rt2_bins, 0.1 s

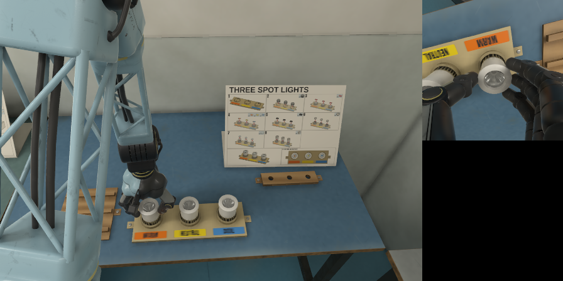R 471 -66 88, 2 3 -100, 29 96 4, 53, tips 0 -36 175, 30 30 177, 0 41 179, -30 30 177. Base. Camera -16 -194 873, 69 -7 -72, -8 -100 2

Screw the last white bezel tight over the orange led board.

0 127 128 128 128 129 82 191 128 128 128 128 128 128 128 126 128 128 128 128 128 128 128
